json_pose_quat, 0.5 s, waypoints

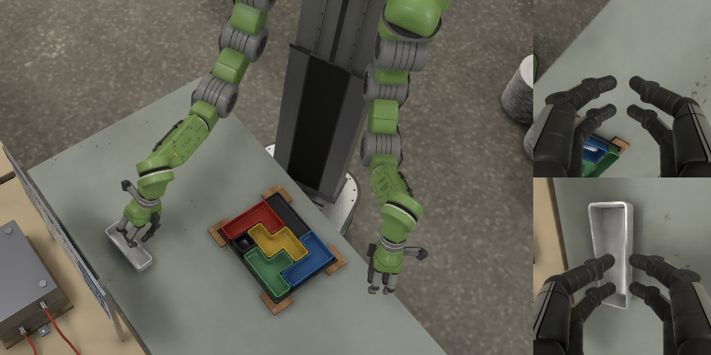R 664 -213 912, 32 -12 -94, -89 31 -34, 14, tips 18 -15 146, 18 15 146, -18 16 146, -18 -16 146. L 505 399 986, 28 13 -95, 88 35 31, 12, tips 18 15 147, 18 -14 146, -18 -14 147, -18 14 146. Base. Camera 1211 336 2512, -47 -18 -86, -47 88 7
{"right": {"position": [0.664, -0.213, 0.912], "rotation": [0.099, -0.570, 0.803, -0.144], "gripper": 0.014, "thumb": [0.018, -0.015, 0.146], "index": [0.018, 0.015, 0.146], "middle": [-0.018, 0.016, 0.146], "ring": [-0.018, -0.016, 0.146]}, "left": {"position": [0.505, 0.399, 0.986], "rotation": [0.082, 0.552, 0.819, 0.133], "gripper": 0.012, "thumb": [0.018, 0.015, 0.147], "index": [0.018, -0.014, 0.146], "middle": [-0.018, -0.014, 0.147], "ring": [-0.018, 0.014, 0.146]}, "base": [0.000, 0.000, 0.000]}

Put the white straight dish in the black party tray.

{"right": {"position": [0.663, -0.212, 0.888], "rotation": [0.100, -0.570, 0.803, -0.144], "gripper": 0.015, "thumb": [0.018, -0.014, 0.146], "index": [0.018, 0.016, 0.146], "middle": [-0.018, 0.015, 0.146]}, "left": {"gripper": 0.013}}
